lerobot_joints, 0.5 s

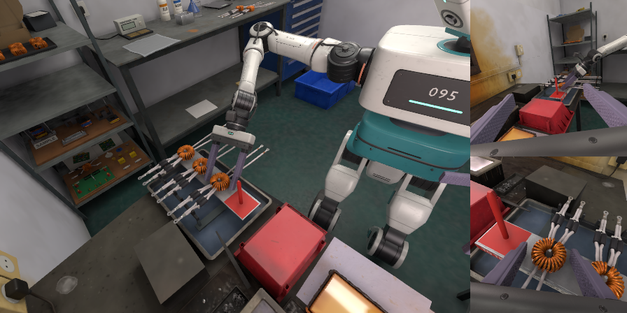R joints 66 101 -83 125 -120 28 32, 474 -414 70, 74 13 -66, 17 -99 0, 79. L joints 11 27 9 135 -83 71 -29, 388 82 250, 32 -95 -7, -95 -32 1, 128. Torso joints 203. Camera 759 -81 616, -52 -47 -71, -60 80 -9
{"right_j1.pos": 65.5, "right_j2.pos": 101.4, "right_j3.pos": -82.8, "right_j4.pos": 124.9, "right_j5.pos": -120.2, "right_j6.pos": 27.7, "right_j7.pos": 31.9, "right_grip.pos": 62, "left_j1.pos": 10.6, "left_j2.pos": 26.9, "left_j3.pos": 8.7, "left_j4.pos": 134.6, "left_j5.pos": -83.1, "left_j6.pos": 70.5, "left_j7.pos": -29.2, "left_grip.pos": 100, "t1.pos": 202.7}

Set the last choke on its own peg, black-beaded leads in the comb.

{"right_j1.pos": 68.5, "right_j2.pos": 107.1, "right_j3.pos": -71.6, "right_j4.pos": 127.8, "right_j5.pos": -101.5, "right_j6.pos": 36.9, "right_j7.pos": 20.1, "right_grip.pos": 66, "left_j1.pos": 10.6, "left_j2.pos": 26.9, "left_j3.pos": 8.7, "left_j4.pos": 134.6, "left_j5.pos": -83.1, "left_j6.pos": 70.5, "left_j7.pos": -29.1, "left_grip.pos": 100, "t1.pos": 202.7}
